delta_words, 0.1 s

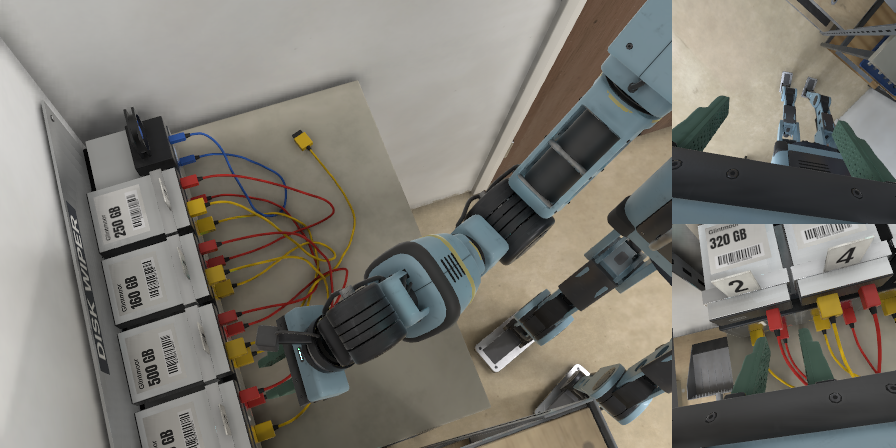R -86 886 119, -57 80 -17, -30 0 96, 32. L 472 645 -75, 0 100 0, -66 0 75, 110. Camera 1030, 0 93 36, 100 0 0

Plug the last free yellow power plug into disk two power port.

R right 16 away 41 cw 7 L right 0
